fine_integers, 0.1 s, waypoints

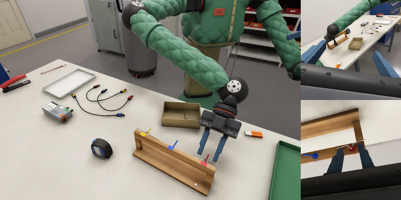R 1041 -386 104, 60 -48 -64, 62 79 0, 35. L 725 51 310, 15 -97 -16, -91 -8 -40, 110. Camera 1352 -559 577, -78 3 -62, 8 100 -5
104125,-38641,10396,7471,21605,-3569,3507,72496,5068,31045,12266,-15971,15041,11000

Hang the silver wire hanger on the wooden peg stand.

100734,-35959,13963,7371,21576,-3460,3507,72478,5071,31069,12254,-15969,15060,11000
